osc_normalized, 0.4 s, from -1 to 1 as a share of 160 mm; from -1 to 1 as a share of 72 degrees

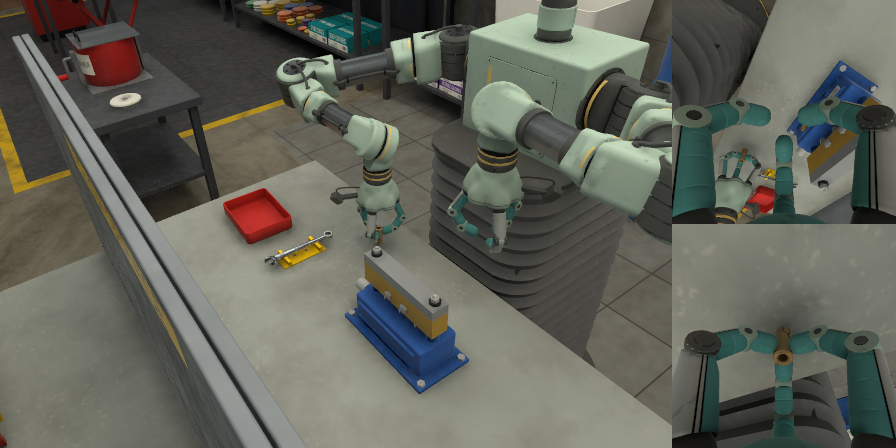R 335 -142 26, 0 0 -100, -82 -58 0, 13, tips 0 -15 132, 12 7 132, -13 7 132. L 318 148 189, 0 0 -100, 51 86 -1, 29, tips 0 23 132, 19 -11 133, -19 -11 132. Base. Camera 893 621 777, -40 -69 -60, -83 55 -7

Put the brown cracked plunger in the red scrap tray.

[0.066, -0.090, 0.147, 0.000, 0.001, -0.014, 1.00, 0.000, -0.012, 0.003, 0.024, 0.016, 0.013, -0.021, 0.009, 0.016, 0.000, 0.000, 0.000, 0.000, 0.000, 0.000, 0.59, 0.000, 0.000, 0.000, 0.000, 0.000, 0.000, 0.000, 0.000, 0.000, 0.000, 0.000, 0.000]
